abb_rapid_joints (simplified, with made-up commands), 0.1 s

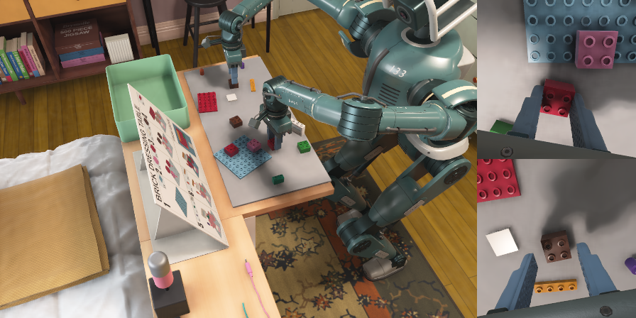R joints 114 61 -116 97 -79 83 -141, 466 -347 54, 0 0 -100, -11 -99 0, 46. L joints 112 7 -115 91 113 -69 86, 431 -22 30, 0 0 -100, 19 -98 0, 30. Torso joints 257. Base. Camera 789 862 1028, -17 -64 -75, -96 29 -3
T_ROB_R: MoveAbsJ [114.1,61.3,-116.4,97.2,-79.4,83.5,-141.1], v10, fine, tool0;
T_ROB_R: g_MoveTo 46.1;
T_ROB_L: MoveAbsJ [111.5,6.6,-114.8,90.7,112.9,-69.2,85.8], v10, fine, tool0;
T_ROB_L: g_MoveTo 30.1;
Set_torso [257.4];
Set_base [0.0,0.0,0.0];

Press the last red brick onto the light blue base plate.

T_ROB_R: MoveAbsJ [114.0,61.3,-116.5,97.2,-79.4,83.4,-141.1], v10, fine, tool0;
T_ROB_L: MoveAbsJ [113.5,7.1,-114.4,89.1,115.3,-71.0,84.2], v150, fine, tool0;
T_ROB_L: g_MoveTo 0.0;
